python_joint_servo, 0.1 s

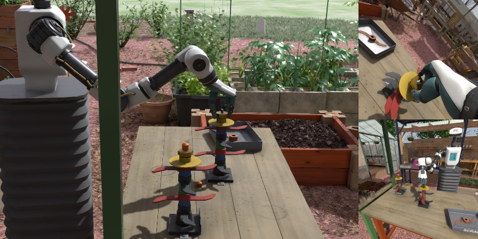R joints 45 22 81 28 -91 -12, 609 -360 234, -1 0 -100, 98 20 0, 21, tips 14 22 124, 15 72 125, 7 44 69, -10 40 61, -21 39 55. Torso joints 448. Base. Camera 193 -2081 788, 15 94 -31, 99 -15 1
arm.servo_j([0.779, 0.377, 1.420, 0.492, -1.583, -0.212])
arm.gripper.move(0.021)
arm.move_thumb(0.014, 0.022, 0.124)
arm.move_index(0.015, 0.072, 0.125)
arm.move_middle(0.007, 0.044, 0.069)
arm.move_ring(-0.010, 0.040, 0.061)
arm.move_little(-0.021, 0.039, 0.055)
torso.move(0.448)
base.move(0.000, 0.000, 0.000)

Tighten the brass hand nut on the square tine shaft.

arm.servo_j([0.751, 0.245, 1.458, 0.051, -1.583, 0.224])
arm.gripper.move(0.006)
arm.move_thumb(0.015, 0.029, 0.122)
arm.move_index(0.016, 0.061, 0.123)
arm.move_middle(0.007, 0.044, 0.066)
arm.move_ring(-0.010, 0.040, 0.059)
arm.move_little(-0.021, 0.039, 0.054)
